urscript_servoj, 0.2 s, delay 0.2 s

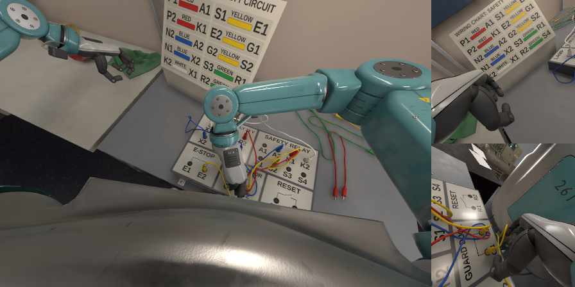R joints 86 7 -97 109 115 -91 -99, 228 -25 940, -2 -1 -100, -94 -35 2, 32, tips 15 14 109, 15 80 109, 6 43 74. L joints 69 75 -61 94 101 -59 -14, 500 376 1008, -8 -15 -99, -86 50 0, 9, tips 18 -30 106, 18 -65 108, 6 -43 74. Torso joints 320. Base. Camera 125 9 1354, 44 6 -90, 14 -99 0
servoj([1.5088, 0.1190, -1.7011, 1.8957, 2.0152, -1.5882, -1.7288]) # right
rq_move(169) # right
set_thumb([0.015, 0.014, 0.109]) # right
set_index([0.015, 0.080, 0.109]) # right
set_middle([0.006, 0.043, 0.074]) # right
servoj([1.2078, 1.3067, -1.0560, 1.6433, 1.7712, -1.0333, -0.2475]) # left
rq_move(230) # left
set_thumb([0.018, -0.030, 0.106]) # left
set_index([0.018, -0.065, 0.108]) # left
set_middle([0.006, -0.043, 0.074]) # left
set_torso([0.320])
set_base([0.000, 0.000, 0.0000])

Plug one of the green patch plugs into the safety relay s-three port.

servoj([1.5424, 0.2833, -1.6261, 1.9543, 2.0731, -1.5278, -1.5724]) # right
rq_move(170) # right
set_thumb([0.015, 0.014, 0.108]) # right
set_index([0.015, 0.079, 0.109]) # right
set_thumb([0.018, -0.029, 0.106]) # left
set_index([0.017, -0.065, 0.108]) # left
set_middle([0.006, -0.044, 0.074]) # left
